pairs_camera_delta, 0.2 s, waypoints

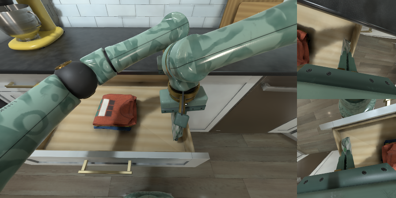R 101 66 366, 14 66 74, -99 9 11, 3. L 103 -76 484, 15 54 83, 99 -10 -11, 3. Base. Head 0 50. Camera 504, 0 -64 -77

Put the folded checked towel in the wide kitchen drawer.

R: position x=+6 y=+8 z=+9 rotation rx=-0.1 ry=+0.0 rz=+0.1 grip=-3 | L: position x=+7 y=+8 z=+10 rotation rx=+0.2 ry=+0.1 rz=+0.1 grip=-3 | base forward=+0 left=+0 turn_left=+0.0
